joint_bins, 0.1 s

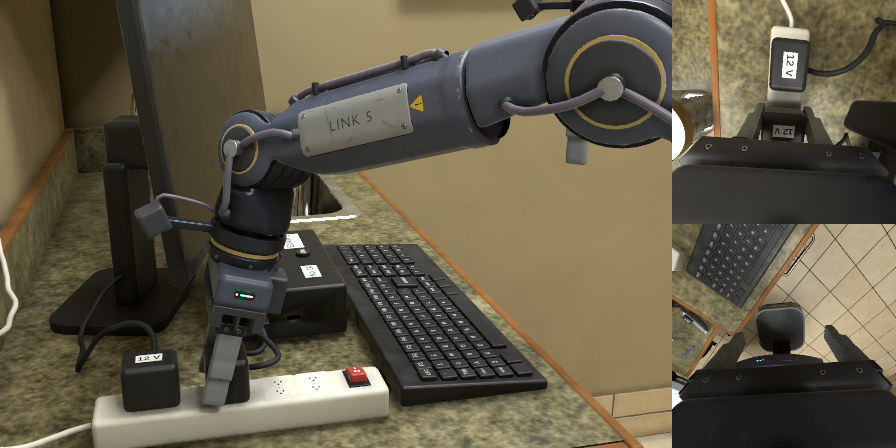R joints -29 24 3 81 -18 86 34, 440 -69 237, 0 0 -100, 0 -100 0, 110. L joints -3 54 -11 53 -24 62 50, 678 303 55, 19 19 -96, 71 -71 0, 51. Torso joints 526. Camera 213 793 416, 52 -80 -30, -84 -55 -1

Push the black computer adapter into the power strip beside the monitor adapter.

128 128 128 128 128 128 128 255 128 129 128 127 128 129 127 154 128
